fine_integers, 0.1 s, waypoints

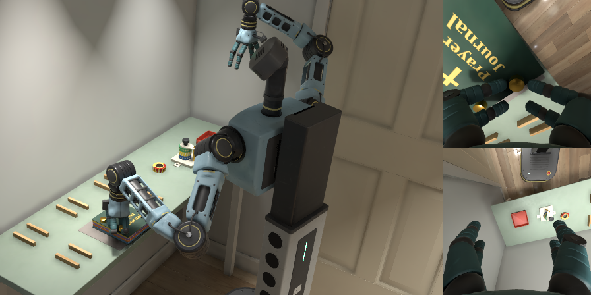R 406 -269 415, 0 0 -100, 0 100 0, 112, tips 19 -66 131, 19 66 131, -19 66 131, -19 -66 131. L 258 462 34, 4 7 -100, -89 46 0, 26, tips 19 21 109, 19 -21 109, -19 -20 109, -19 20 109. Base. Camera -856 1266 1104, 58 -66 -48, -72 -69 8
40572,-26933,41519,-21,-31413,9,11170,1857,-6589,13114,1857,6573,13120,-1857,6572,13120,-1857,-6574,13120,25826,46241,3400,-15868,26250,595,2574,1861,2093,10882,1857,-2101,10907,-1857,-2019,10872,-1857,2013,10903,0,0,0

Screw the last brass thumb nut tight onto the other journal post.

40556,-26976,41525,-17,-31424,7,11170,1857,-6583,13116,1857,6567,13122,-1857,6567,13123,-1857,-6567,13122,25641,46337,3413,-17840,24947,826,2598,1860,2031,10869,1857,-2125,10900,-1857,-2043,10885,-1857,1993,10903,11,-10,3
